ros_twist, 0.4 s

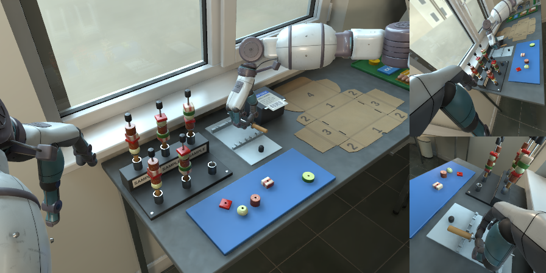R 759 -270 844, -23 -16 -96, 16 97 -20, 0, tips 25 47 133, 29 64 135, 9 54 82. L 694 384 1117, 0 0 -100, -54 84 0, 119, tips 22 14 152, 30 -130 154, 6 -130 154. Base. Camera 207 548 1576, 53 -57 -62, -75 -66 -3

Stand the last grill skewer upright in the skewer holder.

right_twist: {linear: {x: -0.012, y: 0.083, z: 0.041}, angular: {x: 0.26, y: -0.50, z: 0.35}}
right_gripper: {position: 0.000}
right_thumb: {thumb_x: 0.000, thumb_y: 0.000, thumb_z: 0.000}
right_index: {index_x: 0.000, index_y: 0.000, index_z: 0.000}
right_middle: {middle_x: 0.000, middle_y: 0.003, middle_z: -0.004}
left_twist: {linear: {x: 0.000, y: 0.000, z: 0.000}, angular: {x: 0.00, y: 0.00, z: 0.00}}
left_gripper: {position: 0.119}
left_thumb: {thumb_x: 0.000, thumb_y: 0.000, thumb_z: 0.000}
left_index: {index_x: 0.000, index_y: 0.000, index_z: 0.000}
left_middle: {middle_x: 0.000, middle_y: 0.000, middle_z: 0.000}
cmd_vel: {linear: {x: 0.000, y: 0.000}, angular: {z: 0.000}}
